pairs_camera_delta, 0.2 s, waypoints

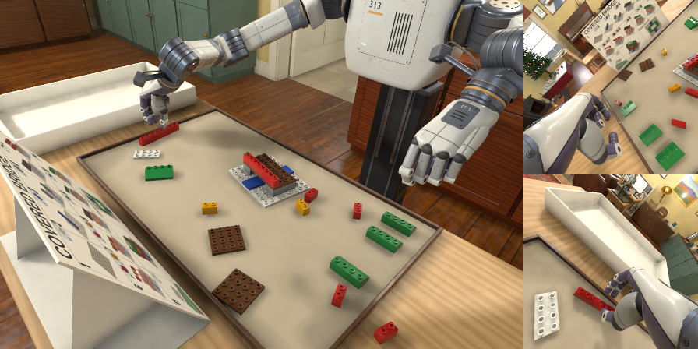R -287 -145 976, -3 81 59, -78 -39 49, 27, tips 15 26 124, 24 67 125, 6 68 125, -10 40 66, -21 39 59. L 257 11 572, -3 81 59, 83 -30 46, 15, tips 17 -26 106, 17 -68 108, 6 -43 74, -10 -40 66, -22 -39 59. Base. Camera 519, 3 -81 -59

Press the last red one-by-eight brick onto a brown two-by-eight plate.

R: position x=+0 y=+0 z=+0 rotation rx=+0.0 ry=+0.1 rz=-0.1 thumb thumb_x=-1 thumb_y=+1 thumb_z=+0 index index_x=+0 index_y=+0 index_z=+0 middle middle_x=+0 middle_y=+0 middle_z=+0 ring ring_x=+0 ring_y=+0 ring_z=+0 little little_x=+1 little_y=+0 little_z=-1 | L: position x=+0 y=+0 z=+0 rotation rx=+0.1 ry=+0.0 rz=+0.0 grip=+1 thumb thumb_x=+0 thumb_y=+0 thumb_z=+0 index index_x=+0 index_y=+0 index_z=+0 middle middle_x=+0 middle_y=+0 middle_z=+0 ring ring_x=+0 ring_y=-1 ring_z=+0 little little_x=+0 little_y=+0 little_z=+0 | base forward=+0 left=+0 turn_left=+0.0
